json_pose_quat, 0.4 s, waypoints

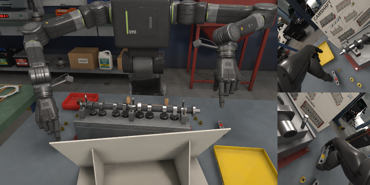R 530 -277 70, 0 0 -100, 87 50 0, 48, tips 15 5 125, 15 92 127, 7 44 66, -10 41 58, -21 40 53. L 421 327 195, 0 0 -100, -100 -1 0, 69, tips 15 11 123, 15 -104 124, 7 -43 74, -10 -40 66, -21 -39 59. Base. Camera 1079 128 582, -86 -13 -50, -13 99 -2
{"right": {"position": [0.530, -0.277, 0.070], "rotation": [0.001, 0.502, 0.865, -0.002], "gripper": 0.048, "thumb": [0.015, 0.005, 0.125], "index": [0.015, 0.092, 0.127], "middle": [0.007, 0.044, 0.066], "ring": [-0.010, 0.041, 0.058], "little": [-0.021, 0.040, 0.053]}, "left": {"position": [0.421, 0.327, 0.195], "rotation": [0.001, -0.710, 0.704, -0.001], "gripper": 0.069, "thumb": [0.015, 0.011, 0.123], "index": [0.015, -0.104, 0.124], "middle": [0.007, -0.043, 0.074], "ring": [-0.010, -0.040, 0.066], "little": [-0.021, -0.039, 0.059]}, "base": [0.000, 0.000, 0.000]}

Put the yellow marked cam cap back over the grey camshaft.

{"right": {"position": [0.514, -0.223, 0.172], "rotation": [0.002, 0.543, 0.840, -0.001], "gripper": 0.034, "thumb": [0.016, 0.017, 0.125], "index": [0.015, 0.083, 0.128], "middle": [0.007, 0.044, 0.063], "ring": [-0.010, 0.041, 0.057], "little": [-0.021, 0.040, 0.052]}, "left": {"position": [0.421, 0.328, 0.195], "rotation": [-0.003, -0.711, 0.704, 0.003], "index": [0.015, -0.104, 0.125], "little": [-0.021, -0.039, 0.058]}}
